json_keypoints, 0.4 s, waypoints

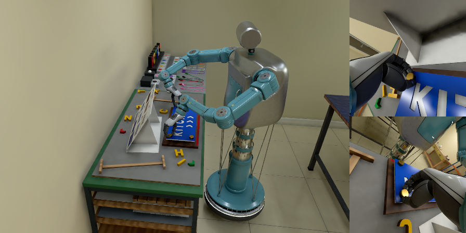R 435 -261 897, -2 2 -100, -63 77 3, 17, tips 10 32 123, 25 63 125, 5 64 124. L 549 112 895, 3 2 -100, -87 -49 -3, 19, tips 15 -31 124, 24 -64 124, 6 -64 125. Base. Camera 811 1461 1820, -18 -85 -50, -98 19 2
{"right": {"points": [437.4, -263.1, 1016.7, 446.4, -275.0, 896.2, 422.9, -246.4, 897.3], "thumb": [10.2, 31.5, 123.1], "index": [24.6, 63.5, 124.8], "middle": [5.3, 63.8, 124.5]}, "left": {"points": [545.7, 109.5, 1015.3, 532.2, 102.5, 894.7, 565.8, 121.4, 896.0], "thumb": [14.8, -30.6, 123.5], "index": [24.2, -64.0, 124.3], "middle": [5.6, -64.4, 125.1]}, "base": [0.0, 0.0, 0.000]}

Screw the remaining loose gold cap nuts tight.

{"right": {"points": [437.6, -262.7, 1017.6, 442.1, -268.3, 897.3, 428.1, -251.0, 898.0], "thumb": [23.3, 59.6, 112.1], "index": [21.5, 49.2, 119.8], "middle": [5.3, 50.9, 118.5]}, "left": {"points": [546.1, 110.9, 1015.8, 539.0, 107.9, 895.4, 559.9, 118.8, 896.2], "thumb": [15.9, -51.1, 116.4], "index": [22.5, -55.1, 121.4], "middle": [6.3, -52.8, 120.6]}}
